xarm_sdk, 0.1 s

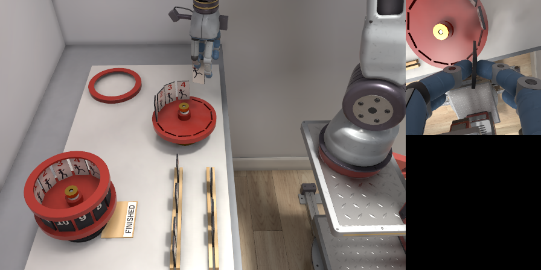R 649 -189 246, 0 1 -100, -25 -97 -1, 0, tips 19 -7 146, 18 9 147, -18 41 147, -18 -41 146. Base. Camera 677 619 807, -2 -70 -72, -100 3 0
arm.set_servo_cartesian([648.7, -188.6, 245.8, -179.5, -0.1, -14.5])
arm.set_gripper_position(1)
arm.move_thumb(19.3, -6.8, 146.3)
arm.move_index(18.4, 9.3, 146.5)
arm.move_middle(-18.4, 41.2, 146.6)
arm.move_ring(-18.4, -40.8, 146.4)
base.move(0.0, 0.0, 0.0)

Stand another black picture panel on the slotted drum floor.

arm.set_servo_cartesian([650.1, -211.8, 247.8, -180.0, -0.2, -27.5])
arm.move_thumb(19.4, -3.2, 144.7)
arm.move_index(18.4, 2.8, 143.8)
arm.move_ring(-18.4, -41.3, 146.6)
base.move(0.0, 0.1, 0.0)
